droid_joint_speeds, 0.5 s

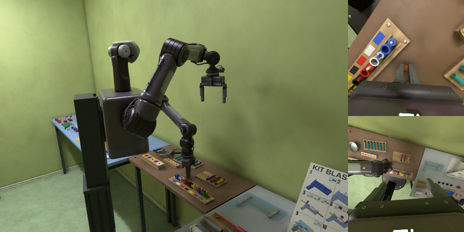R joints 148 -6 -131 70 -72 69 119, 504 0 487, 0 0 -100, 57 -82 0, 110. L joints 80 34 -114 101 -62 -14 121, 405 134 18, 0 0 -100, 57 82 0, 12. Torso joints 729. Base. Camera -94 -1100 741, 32 91 -26, 94 -34 -5

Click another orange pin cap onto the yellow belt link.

[0.00, 0.00, -0.01, 0.00, 0.00, 0.00, -0.01, 0.00, 0.19, -0.15, 0.15, 0.18, -0.27, 0.13, 0.34, 1.00, -0.001, 0.000, 0.000, 0.000]
